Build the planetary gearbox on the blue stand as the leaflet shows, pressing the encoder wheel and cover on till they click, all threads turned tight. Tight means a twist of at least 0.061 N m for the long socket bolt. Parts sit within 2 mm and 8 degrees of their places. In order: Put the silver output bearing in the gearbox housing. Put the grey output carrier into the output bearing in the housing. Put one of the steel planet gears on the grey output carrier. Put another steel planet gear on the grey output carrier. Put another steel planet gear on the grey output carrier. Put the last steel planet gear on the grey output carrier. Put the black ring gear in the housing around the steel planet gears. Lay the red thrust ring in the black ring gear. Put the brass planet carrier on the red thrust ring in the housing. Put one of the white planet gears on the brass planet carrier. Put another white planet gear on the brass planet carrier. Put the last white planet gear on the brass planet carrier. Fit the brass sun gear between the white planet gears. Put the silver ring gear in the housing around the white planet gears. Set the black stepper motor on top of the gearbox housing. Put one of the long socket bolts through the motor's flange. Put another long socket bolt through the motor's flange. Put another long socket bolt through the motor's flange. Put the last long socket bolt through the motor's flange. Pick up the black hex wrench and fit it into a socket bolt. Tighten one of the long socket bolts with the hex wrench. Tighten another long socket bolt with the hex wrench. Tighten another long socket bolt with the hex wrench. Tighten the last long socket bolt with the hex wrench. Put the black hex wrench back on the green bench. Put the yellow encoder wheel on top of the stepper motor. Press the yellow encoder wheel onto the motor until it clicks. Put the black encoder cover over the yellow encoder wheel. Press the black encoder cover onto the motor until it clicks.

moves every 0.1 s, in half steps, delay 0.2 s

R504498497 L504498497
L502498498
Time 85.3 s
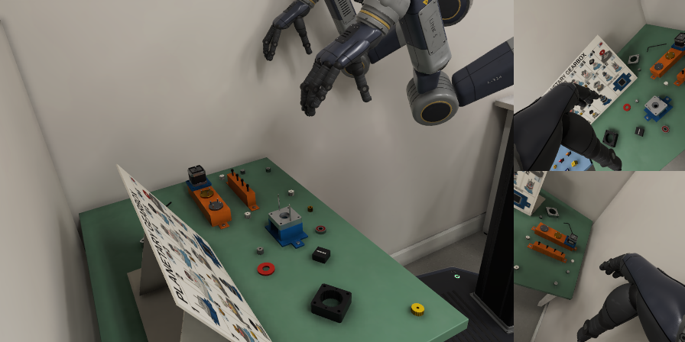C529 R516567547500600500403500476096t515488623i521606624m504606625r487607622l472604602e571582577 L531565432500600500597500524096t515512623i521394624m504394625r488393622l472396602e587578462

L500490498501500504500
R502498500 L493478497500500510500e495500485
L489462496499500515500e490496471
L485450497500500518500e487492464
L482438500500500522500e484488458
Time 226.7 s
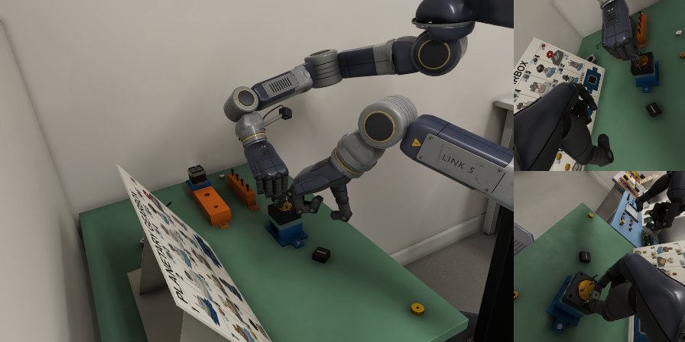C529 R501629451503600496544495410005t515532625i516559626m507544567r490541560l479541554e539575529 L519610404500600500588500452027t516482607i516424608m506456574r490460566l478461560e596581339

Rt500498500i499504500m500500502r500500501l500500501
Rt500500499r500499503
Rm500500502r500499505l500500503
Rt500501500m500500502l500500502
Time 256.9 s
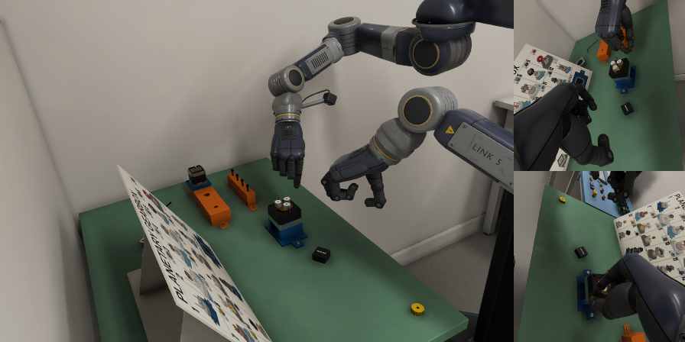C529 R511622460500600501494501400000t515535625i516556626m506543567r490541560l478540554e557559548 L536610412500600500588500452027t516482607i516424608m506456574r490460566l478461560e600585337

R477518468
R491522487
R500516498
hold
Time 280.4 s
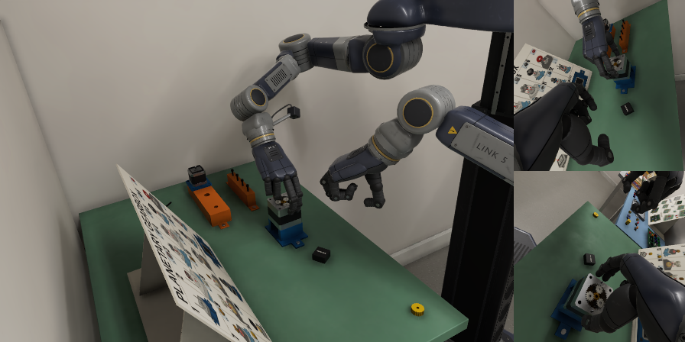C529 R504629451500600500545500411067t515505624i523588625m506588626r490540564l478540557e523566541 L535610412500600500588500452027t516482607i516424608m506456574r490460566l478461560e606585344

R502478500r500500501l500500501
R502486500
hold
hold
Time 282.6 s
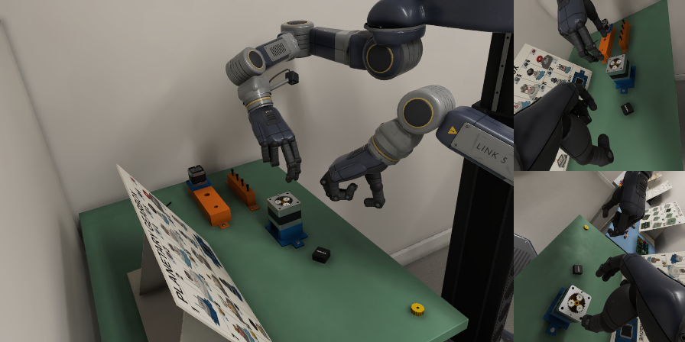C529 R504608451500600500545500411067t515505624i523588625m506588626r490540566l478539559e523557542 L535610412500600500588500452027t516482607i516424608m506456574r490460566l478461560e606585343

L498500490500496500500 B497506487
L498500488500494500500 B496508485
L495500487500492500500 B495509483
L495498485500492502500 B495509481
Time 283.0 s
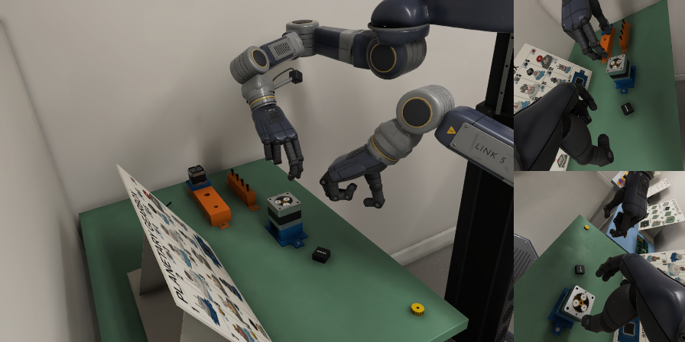C529 R506608453500600500542500409067t515505624i523588625m506588626r490540566l478539559e528557544 L535610412501600500588500452027t516482607i516424608m506456574r490460566l478461560e606585343

L495498483500492502500 B495510479
L493500483500492500500 B494511478
L494500481500492500500 B494511478
L496498480500490500500 B494511478
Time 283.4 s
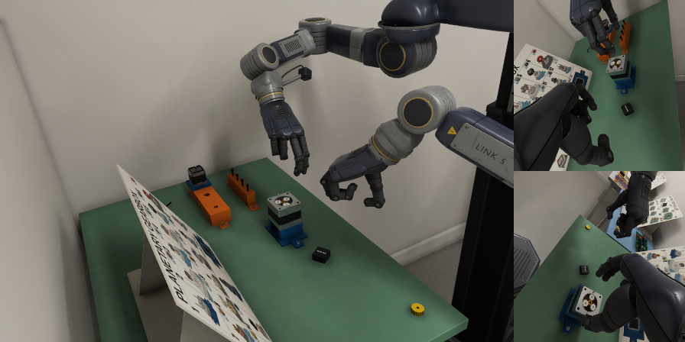C529 R511608458500600500537500407067t515505624i523588625m506588626r490540566l478539559e537557547 L535610412500600501588500452027t516482607i516424608m506456574r490460566l478461560e604585342

L492498481500490500500 B494511477
L492498481498492500500 B494511477
L495498483498492500500 B495511479
L495500485500492500500 B495510480
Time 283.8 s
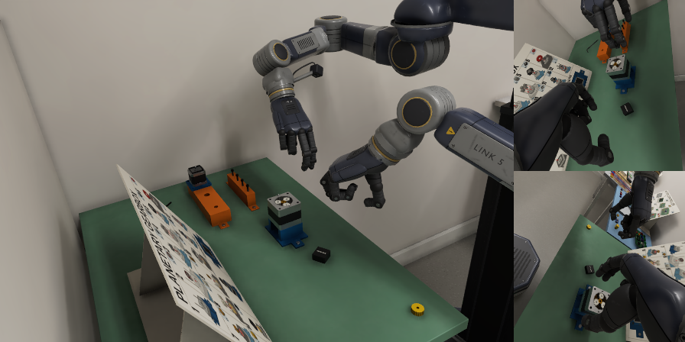C529 R516608464500600500531500405067t515505624i523588625m506588626r490540566l478539559e548557551 L535610412500600501588500452027t516482607i516424608m506456574r490460566l478461560e603585341

L495500485500492500500 B495509481
L495498487500494502500 B496508483
L496498489500496502500 B496507486
L496500491500496500500 B497506488
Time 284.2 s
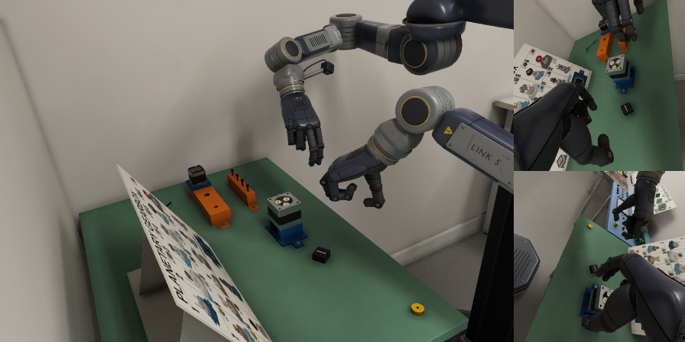C529 R521608468500600500525500403067t515505624i523588625m506588626r490540566l478539559e559557553 L535610413501600500588499452027t516482607i516424608m506456574r490460566l478461560e601585340

L498498492500496500500 B498505490
L501498494 B498503493
L501500496500498500500 B499502497
hold
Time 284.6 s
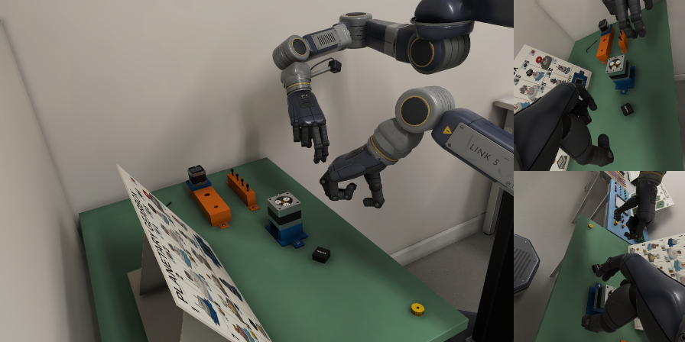C529 R525608471500600500521500402067t515505624i523588625m506588626r490540566l478539559e565557554 L535610413500600500587500451027t516482607i516424608m506456574r490460566l478461560e599585339

hold
hold
L502498500
hold
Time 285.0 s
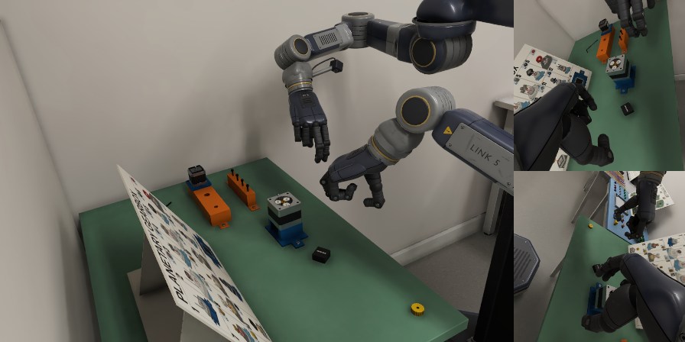C529 R525608471500600500520500402067t515505624i523588625m506588626r490540566l478539559e566557554 L535610412500600500588500452027t516482607i516424608m506456574r490460566l478461560e599585338

hold
hold
R487502505500508500500m500499500
R468506512500516500500t500509500i500496500m500495499r500500499l500500499
R445512521500526500500t500503500i500497500m500497500r500500499l501500500
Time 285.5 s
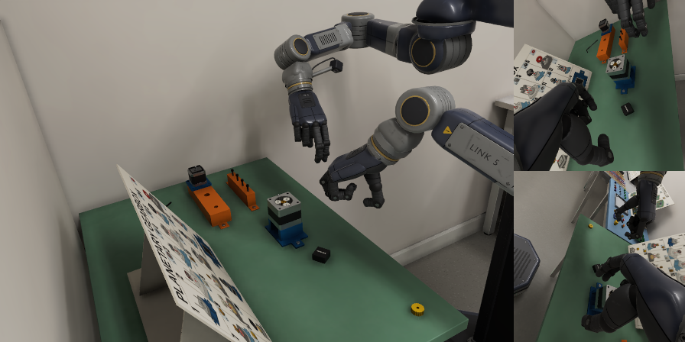C529 R525608471500600500520500402067t515505624i523588625m506588626r490540566l478539559e566557554 L535610412500600500588500452027t516482607i516424608m506456574r490460566l478461560e599585338

R424516529500536500500t500508500i500496500m500496499e493502497
R411518536500544500500t501520497i500489499m500489498r500500497l500500498e489500496
R405518537500546502500t500504500i500498500m500497500r500500501l500500501e484502493
R405520537500546502500t499493500i500502500m500502501r500500501l500500501e480502490
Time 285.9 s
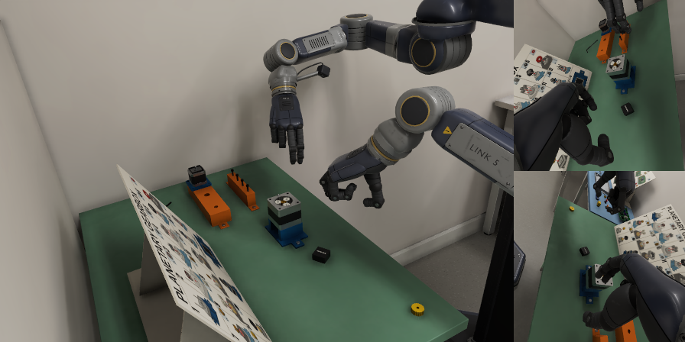C529 R511611477501600500497500400056t516513625i523584625m506583625r490540565l479539559e566558554 L535610413500600500588500452027t516482607i516424608m506456574r490460566l478461560e599585338

R405520537500548502500t499488501e473502487
R403518537500548502500e473500485
R403520537500546502500m500501500
R403520537500546502500
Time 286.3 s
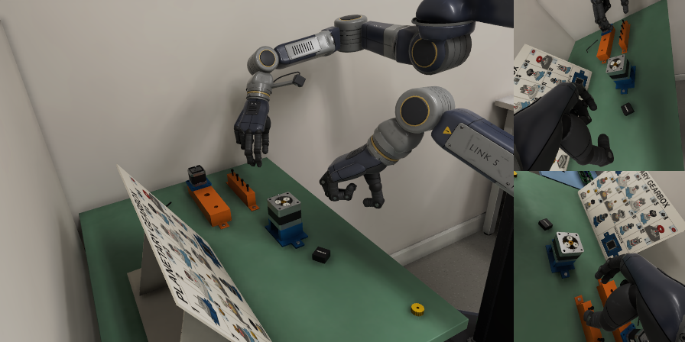C529 R489616485501600500463500407056t515512624i523583625m506583625r490540566l479539560e562558552 L535610413500600500588500452027t516482607i516424608m506456574r490460566l478461560e599585338

R403518537500548502500
R403518537500548502500e457498468
R403518537500546502500e451496461
R409518534500544502500
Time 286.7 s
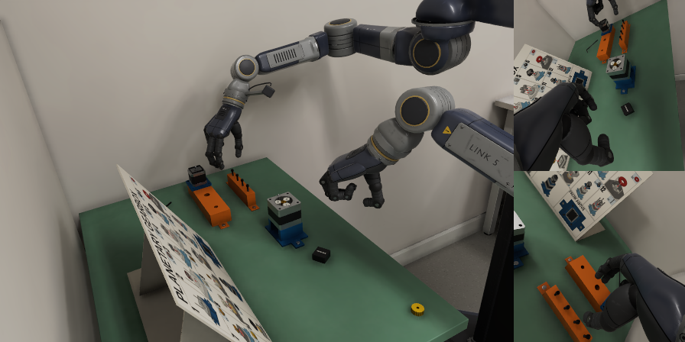C529 R467621494501600500433500426057t515511624i523583625m506583625r490540566l479539560e554559547 L535610413500600500588500452027t516482607i516424608m506456574r490460566l478461560e599585338

R418516530502540502500
R441512522502530502500
R464506513500520502500
R485500507500510502500
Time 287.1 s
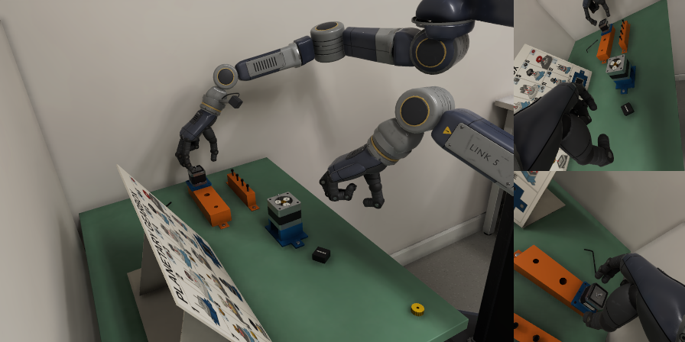C529 R448625501501600500413501450057t515511624i523583625m506583625r490540566l479539560e544560538 L535610412500600500588500452027t516482607i516424608m506456574r490460566l478461560e600585338

hold
hold
hold
R502510498
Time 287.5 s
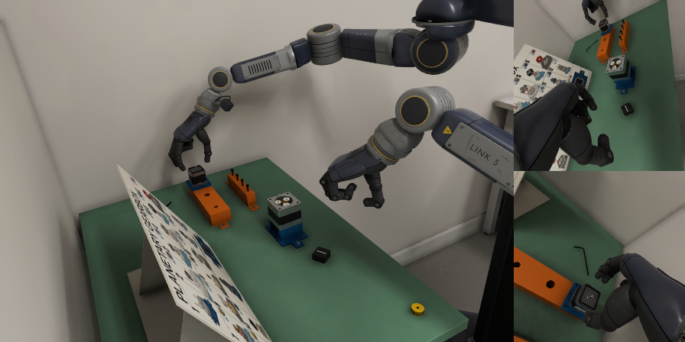C529 R445626503500600500410500456057t515511624i523583625m506583625r490540566l479539560e541560535 L535610413500600500588500452027t516482607i516424608m506456574r490460566l478461560e600585338

R502522498
R502528498
R502528500
R504526499
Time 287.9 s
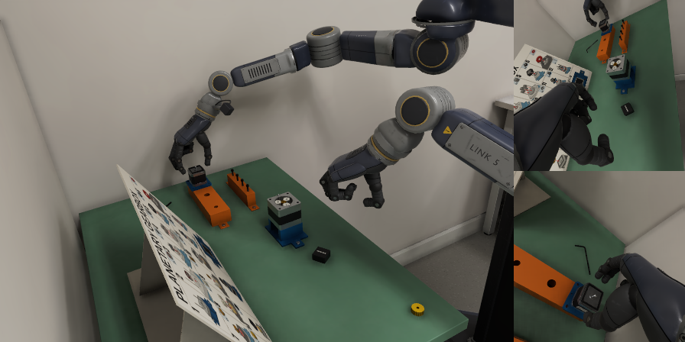C529 R445629502500600500410500456057t515511624i523583625m506583625r490540566l479539560e541562535 L535610412500600500588500452027t516482607i516424608m506456574r490460566l478461560e600585338

R504520499e495508493
R502510500
hold
R504498497
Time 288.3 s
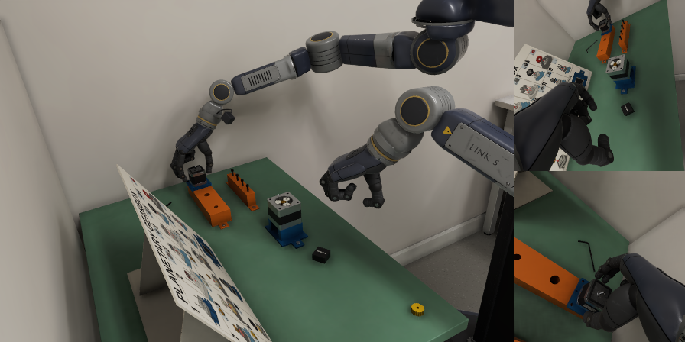C529 R445634503500600500410500456057t515511624i523583625m506583625r490540566l479539560e541565534 L535610413500600500588500452027t516482607i516424608m506456574r490460566l478461560e600585338

hold
Rt500504500i500496500m500496500
Rt500505500i500495500m500495500
Rt500505500i500495500m500495500
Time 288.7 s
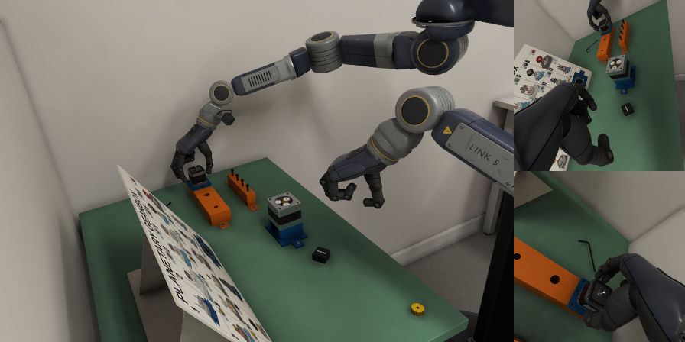C529 R445635502500600500410500456057t515511624i523583625m506583625r490540566l479539560e541565534 L535610413500600500588500452027t516482607i516424608m506456574r490460566l478461560e599585338

Rt500504500i500495500m500495500
Rt500504500i500495500m500495500
Rt500504500i500495500m500495500
Rt500504500i500495500m500495500
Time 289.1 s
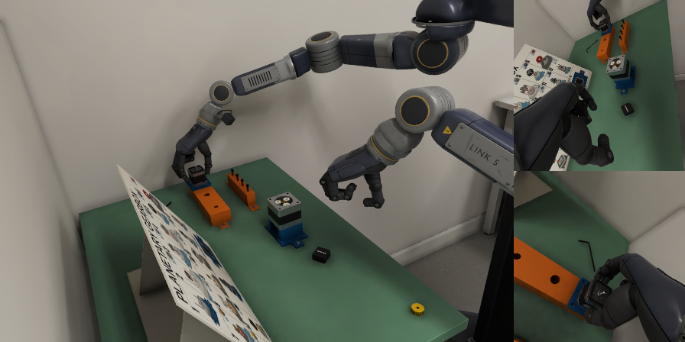C529 R445635502500600500410500456045t515516624i523576625m506576625r490540566l479539560e541565534 L535610413500600500588500452027t516482607i516424608m506456574r490460566l478461560e599585338

Rt500499500i500495500m500495500
Ri500498500m500498500
Rt500509498i500497499m500497498r500500499l500500499
Rt501519496i500494498m500494497r500500497l500500497
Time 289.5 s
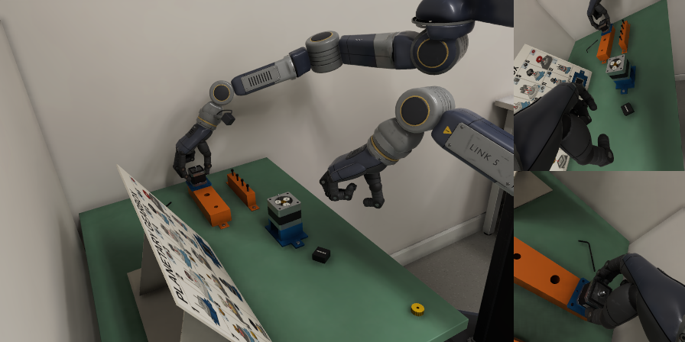C529 R444635502500600500410500456039t515517625i523571626m506572626r490540566l479539560e541565534 L535610413500600500588500452027t516482607i516424608m506456574r490460566l478461560e599585338

Rt502524495i499491498m499491497l501500497
Rm499490497r500500497
Ri499490498r500500497l501501498
Ri499489498m500489497l501500498
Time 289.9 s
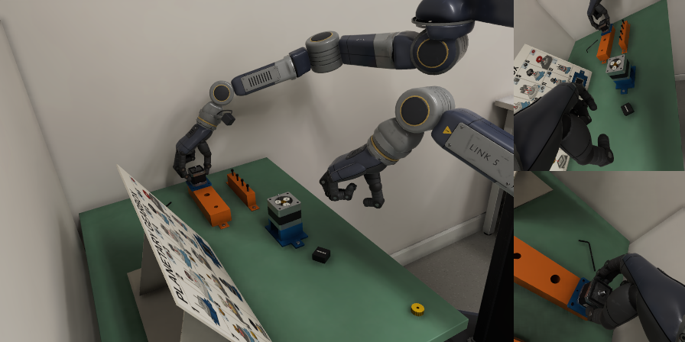C529 R445635502500600500410500456036t515520624i523571625m506571625r490540563l479539557e541565534 L535610413500600500588500452027t516482607i516424608m506456574r490460566l478461560e599585338

Rr500500497l500500498
Rl500500498
R504496499r500501497l500500498
R504488499
R504478499r500501498l500501498
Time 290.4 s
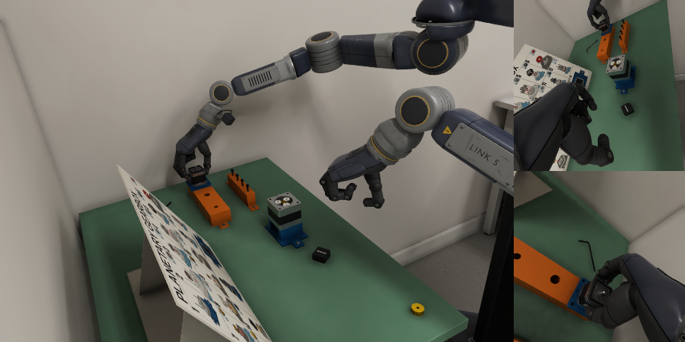C529 R445635502500600500410500456036t515520624i523571625m506571625r490540560l479540554e541565534 L535610413500600500588500452027t516482607i516424608m506456574r490460566l478461560e599585338

R504470497
R509470494
R519468484r499501499l500501499
R529464472
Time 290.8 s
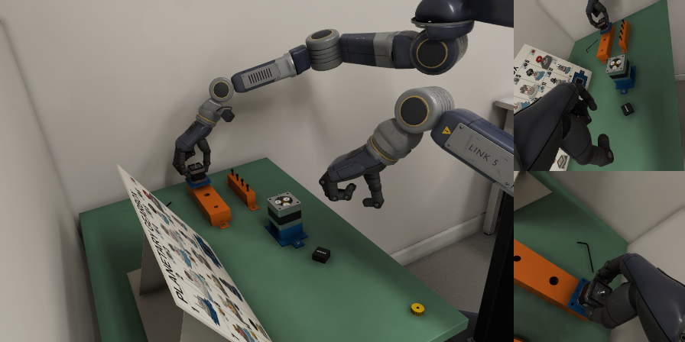C529 R445632502500600500410500455036t515520624i523571625m506571625r490541557l479540552e541563534 L535610413500600500588500452027t516482607i516424608m506456574r490460566l478461560e600585338

R544462455e515454515
R560460443e517438515
R569460435
R572460433
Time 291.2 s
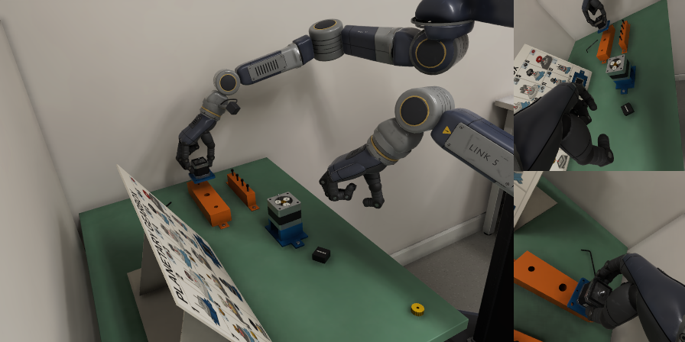C529 R450625496500600500410500456036t515520624i523571625m506571625r490542556l478541551e544556538 L535610413500600500588500452027t516482607i516424608m506456574r490460566l478461560e600585338

R574466432
R576470432e514478507
R576474432e507500507
R576478432e505508507
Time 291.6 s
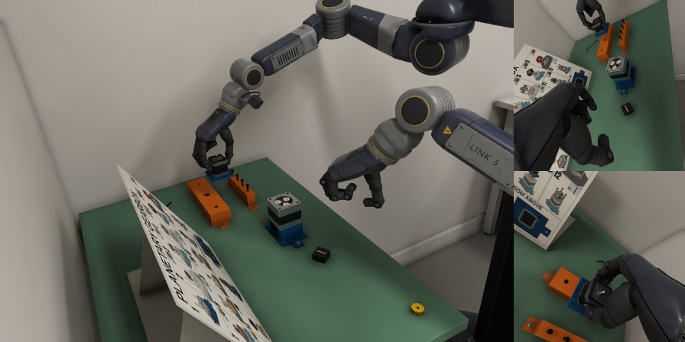C529 R465618482499600500410500455036t515520624i523571625m506571625r490542556l478541551e548542540 L535610412500600500588500452027t516482607i516424608m506456574r490460566l478461560e599585338

R579482434e497500496
R581488433e493506495
R581494433e486518493
R581502437e481516485
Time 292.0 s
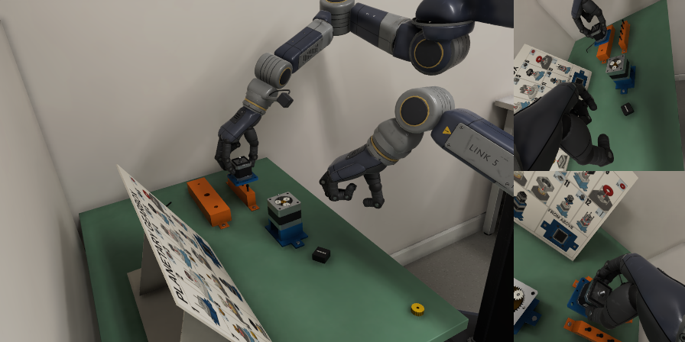C529 R482614468500600500410500456036t515520624i523571625m506571625r490542556l478541551e550542542 L535610413500600500588500452027t516482607i516424608m506456574r490460566l478461560e599585338

R573504445e478508480
R561508457e480506482
R541510471e482508483
R524512485e487508488
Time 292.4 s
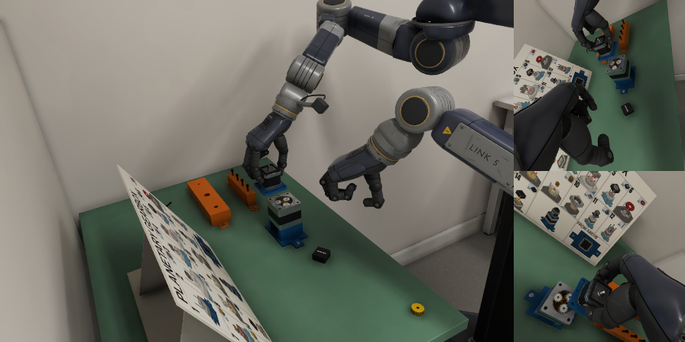C529 R498614455499600500410500456036t515520624i523571625m506571625r490542556l478541551e547544539 L535610412500600500588500452027t516482607i516424608m506456574r490460566l478461560e599585338

R511506494
hold
R502496500
hold
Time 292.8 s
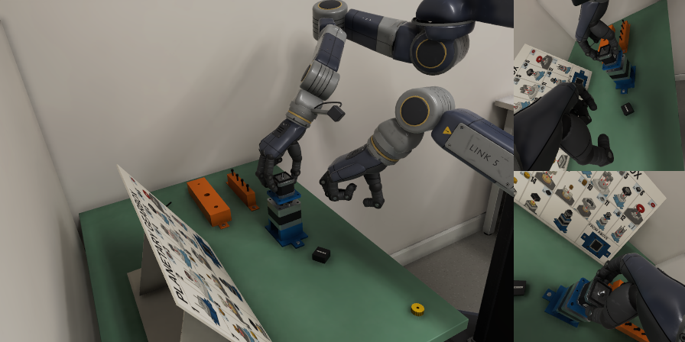C529 R504617450500600500410500456036t515520624i523571625m506571625r490542556l478541551e545546537 L535610412500600500588500452027t516482607i516424608m506456574r490460566l478461560e599585338

R502498500
R502502500
R500504500498498502500
R500502500
R502500502
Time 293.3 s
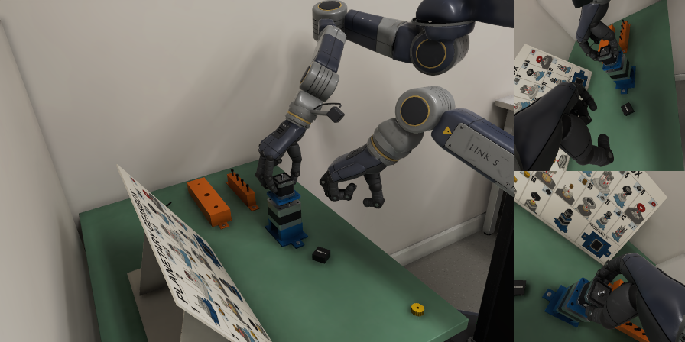C529 R504618450500600500410500455036t515520624i523571625m506571625r490542556l478541551e545546537 L535610412500600500588500452027t516482607i516424608m506456574r490460566l478461560e599585338

R504500499
hold
R504498499
R502498502
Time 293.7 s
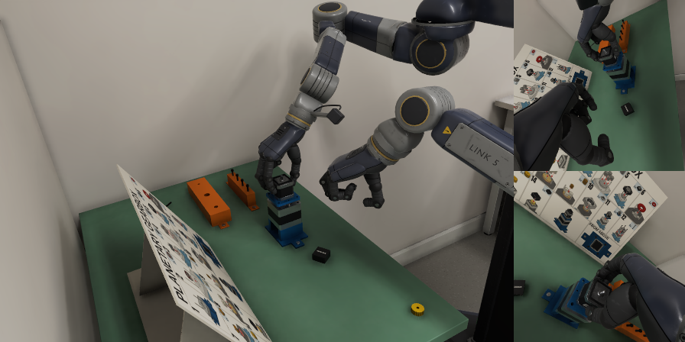C529 R503618451499600499411499455036t515520624i523571625m506571625r490542556l478541551e545548538 L535610413500600500588500452027t516482607i516424608m506456574r490460566l478461560e599585338

R502498500
R502498498t500521495i499489497m500490497r500501499
R504500499
R504502499
R506500499
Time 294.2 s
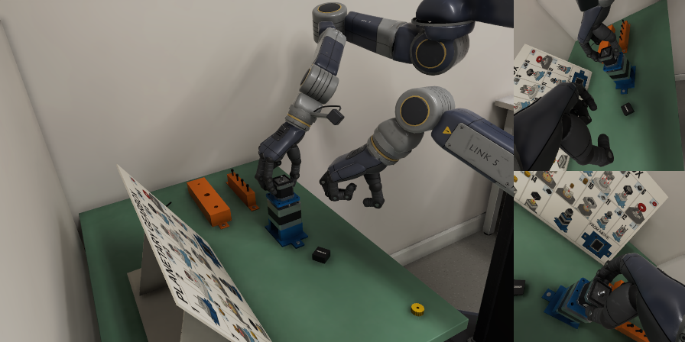C529 R503619451499600499411499455036t515520624i523571625m507571625r490542556l478541551e545548538 L535610413500600500588500452027t516482607i516424608m506456574r490460566l478461560e599585338

R504498499
hold
R502498502
R502500500
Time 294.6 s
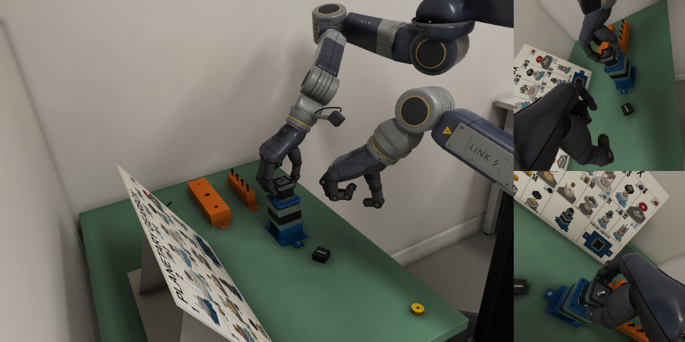C529 R504620451499600499411499455036t514520624i524571625m507571625r490543556l478541551e545549538 L535610412500600500588500452027t516482607i516424608m506456574r490460566l478461560e599585338

Rt503521495
hold
R504502499
hold
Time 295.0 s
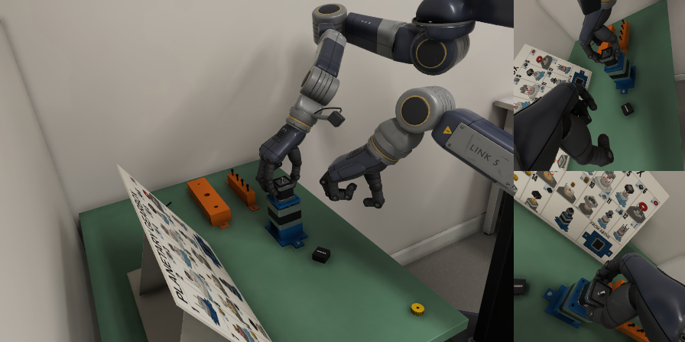C529 R504620451499600499411499455036t515520624i524571625m507571625r490543556l478541551e545549538 L535610412500600500588500452027t516482607i516424608m506456574r490460566l478461560e599585338

R502502502
R502500500500500500500
hold
hold
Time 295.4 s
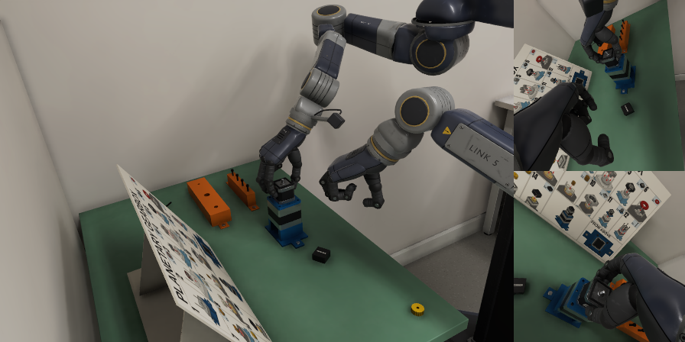C529 R504621451499600499411499455036t516520624i524571625m507571625r490543556l478541551e545549538 L535610412500600500588500452027t516482607i516424608m506456574r490460566l478461560e599585338

R502498500t501516497i499492499m499492498
Rt500506499i500497499m500497499
Rt500499500i500501500m500501500
Rt500498500i500502500m500502500
Rt500497500i500503500m500503500
Rt500496500i500504500m500504500
Rt500496500i500506500m500506500r500499504l500499504
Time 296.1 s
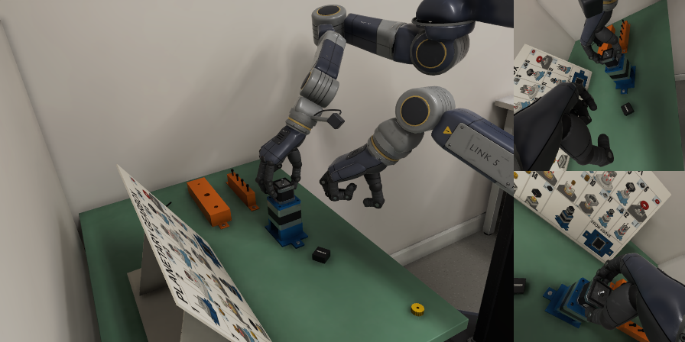C529 R503621451499600500411499455040t516518624i524573625m507573626r490543556l478541551e544549538 L535610412500600500588500452027t516482607i516424608m506456574r490460566l478461560e599585338

Rt500498500r500499503l500499503
Rr500498506l501498505
Rr500499504l500500503
Rl500500503
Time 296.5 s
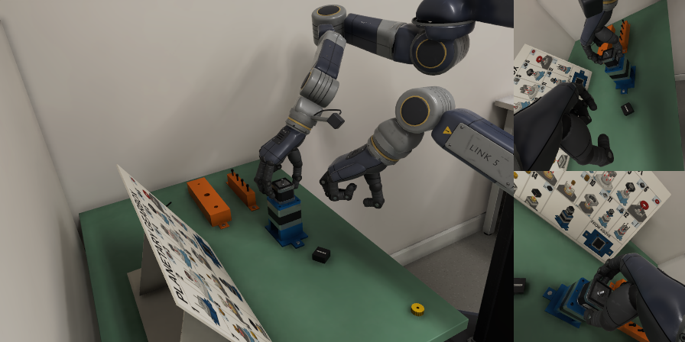C529 R503621451499600500411499455049t515514624i524578625m507579626r490542559l478541553e544549538 L535610412500600500588500452027t516482607i516424608m506456574r490460566l478461560e599585338

R504492499r500500502l500500503
R504482499r500500502l501500502
R502474500r500500502
R502470500r500500502l501500501e501478496
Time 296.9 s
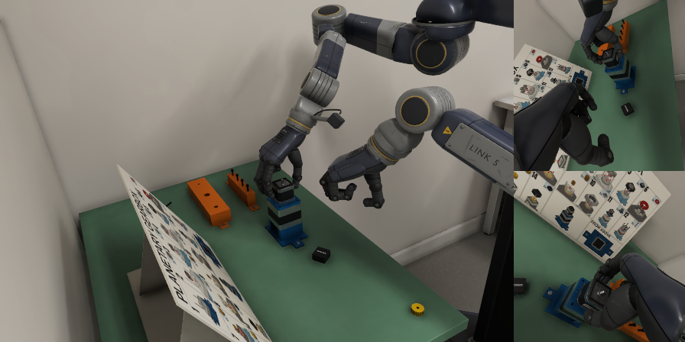C529 R504620451499600500411499455050t515514624i524579625m507579626r490541563l478540557e545549538 L535610412500600500588500452027t516482607i516424608m506456574r490460566l478461560e599585338

R502474500e501478496
R502482498l500499501
R502490498
R502496500
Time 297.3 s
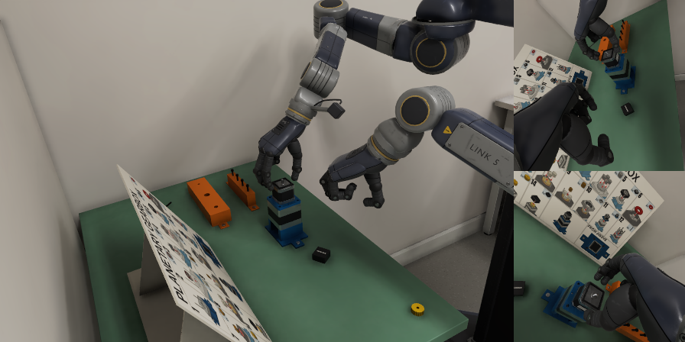C529 R504615451499600500411499455050t515514624i524579625m507579626r490541565l479540559e545545538 L535610413500600500588500452027t516482607i516424608m506456574r490460566l478461560e599585338

hold
hold
R504488499t500504500i500496500m500495500
R502476502t500512500i500488500m500487500
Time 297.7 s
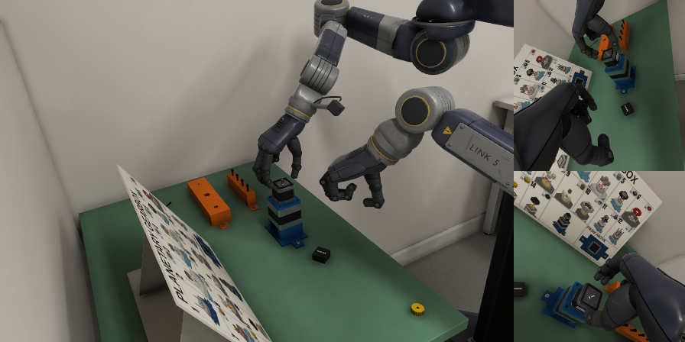C529 R503614451499600500411499455050t515514624i524579625m507579626r490540566l478539560e546544538 L535610412500600500588500452027t516482607i516424608m506456574r490460566l478461560e599585338

R496476509t500512500i500488500m500487500
R490484522500498500500t500511500i500489500m499492500e515510515
R478500543500494500500t500503500m499495500e529532535
R466516564500492500500t499503500
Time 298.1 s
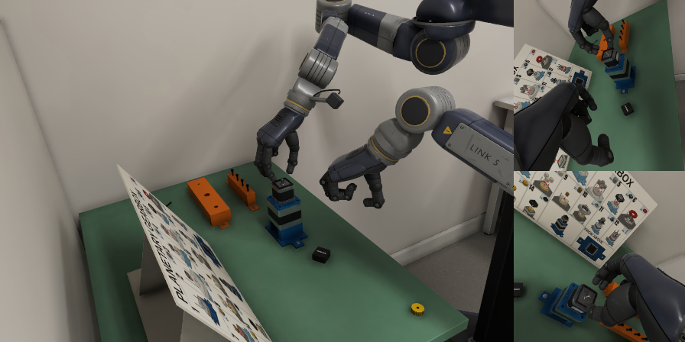C529 R503610452499600500411499455028t515525624i524568626m507567626r490540566l478539560e547542539 L535610412500600500588500452027t516482607i516424608m506456574r490460566l478461560e599585338

R456526578500490500500t500502499i500498499m500498499
R453528585500490500500t501511497i499494498m500494497r500500499l501500498
R454530587500490500500t500502500i500499500m500498500r500500501l501500500e538526529
R452530587500488500500t500506498i499497499m500497499r500500499l500500499e531528522
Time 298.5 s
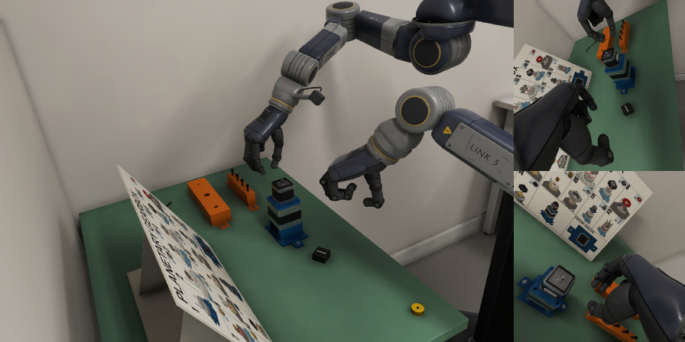C529 R494614467500600500414499449019t515529624i524563625m506563625r490540566l478539560e555549547 L535610413500600500588500452027t516482607i516424608m506456574r490460566l478461560e599585338

R452530587502488502500t501511497i499495499m500496498r500500497l500500497e523538516
R452530587502490502500t499497501i500503501m500503501r500500501l500500501e514542509
R451528585500490500500r500500502e509548504
R451528585500488500500r500500502l500500502e504550499
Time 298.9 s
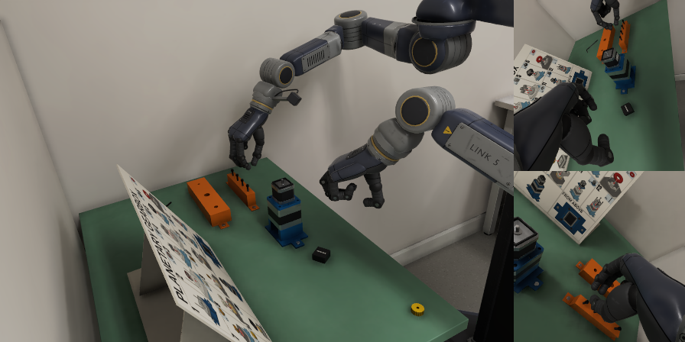C529 R483621486500600500418500442003t516539621i523557624m506558623r490540563l479539557e562556552 L535610412500600500588500452027t516482607i516424608m506456574r490460566l478461560e599585338

R457528580502488502500e495546493
R461524571502490502500e487538488
R472516552e486526489
R484510532500496500500e490514492
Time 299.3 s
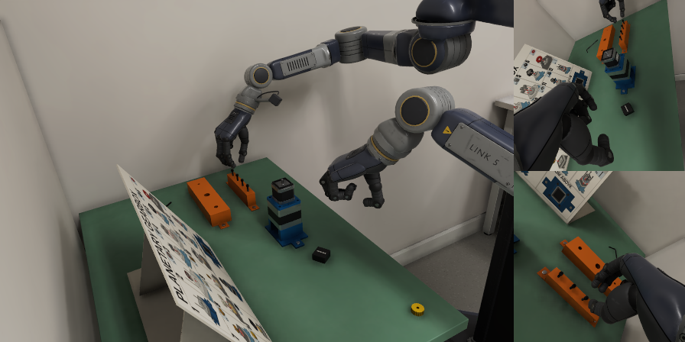C529 R473628504500600500423500436018t515530624i523563626m506563626r490540566l478539560e563566552 L535610413500600500588500452027t516482607i516424608m506456574r490460566l478461560e599585338

R495504515
hold
hold
hold
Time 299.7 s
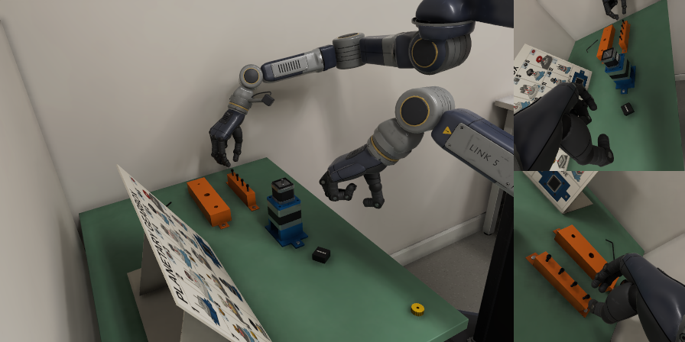C529 R469630510500600499425500434018t515530624i523563626m506563626r490540566l478539560e561570550 L535610412500600500588500452027t516482607i516424608m506456574r490460566l478461560e599585338

R504506499502500502500
R504516499
R504522499
R504522499
R504520497
